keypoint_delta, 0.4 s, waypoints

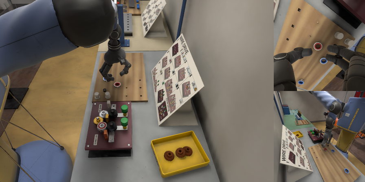R -106 651 759, -1 100 -1, -86 -2 -50, 40, tips 0 -32 159, 15 31 160, -15 30 160. Base. Camera 730, 0 71 71, 100 -1 0

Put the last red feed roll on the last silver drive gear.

R500568502508499501496500503t500499500i500500500m500500500 B500500500
